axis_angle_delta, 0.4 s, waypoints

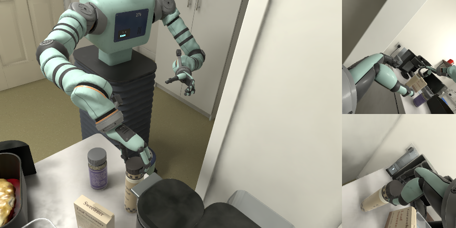R 676 -468 1033, 14 3 -99, 97 20 14, 40, tips 13 12 104, 17 65 105, 3 64 105. L 499 -117 1046, 9 -100 0, -100 -9 1, 74, tips 13 4 104, 18 -83 105, 3 -82 105. Camera 999 -772 1526, -49 64 -59, 73 68 12

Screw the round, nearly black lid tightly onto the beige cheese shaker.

right position: 0.1 0.0 -0.5; rotation: -0.19 0.98 0.01 6.2; gripper: 2.6; thumb: 0.1 1.9 -0.3; index: 0.0 -1.3 -0.3; middle: 0.0 -0.8 -0.2
left position: 0.0 0.0 0.0; rotation: 0.29 0.14 0.95 0.5; gripper: 7.5; thumb: 0.0 0.1 0.0; index: 0.0 0.0 0.0; middle: 0.0 0.1 0.0
